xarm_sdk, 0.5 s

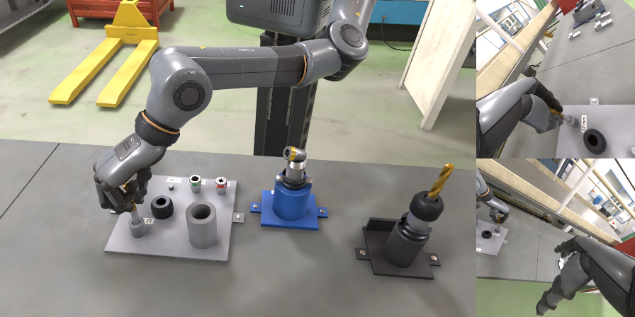R 561 -231 343, 0 0 -100, 100 0 0, 96, tips 17 -13 122, 29 106 124, 6 107 125, -18 107 121. L 768 71 99, 0 -1 -100, -86 50 0, 3, tips 16 -34 124, 24 -54 126, 6 -53 123, -13 -40 60. Base. Camera 1011 411 519, -66 -37 -65, -50 87 2
right.set_servo_cartesian([561.0, -230.6, 343.1, -179.9, 0.0, 90.0])
right.set_gripper_position(850)
right.move_thumb(16.9, -12.7, 121.9)
right.move_index(29.1, 105.9, 123.5)
right.move_middle(5.6, 107.0, 124.6)
right.move_ring(-18.0, 106.8, 121.1)
left.set_servo_cartesian([767.9, 71.0, 99.2, -179.9, -0.3, -120.2])
left.set_gripper_position(26)
left.move_thumb(16.2, -34.2, 123.6)
left.move_index(24.1, -54.1, 125.6)
left.move_middle(5.6, -53.3, 123.3)
left.move_ring(-13.3, -40.5, 59.8)
base.move(0.0, 0.0, 0.0)

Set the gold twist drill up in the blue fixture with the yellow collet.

right.set_servo_cartesian([560.5, -230.6, 343.3, -180.0, 0.0, 90.0])
left.set_servo_cartesian([745.8, 94.5, 168.1, -179.8, -0.3, -118.8])
left.set_gripper_position(0)
left.move_thumb(18.7, -49.4, 119.0)
left.move_index(23.1, -43.6, 121.6)
left.move_middle(5.6, -49.9, 122.1)
left.move_ring(-13.3, -41.5, 57.3)
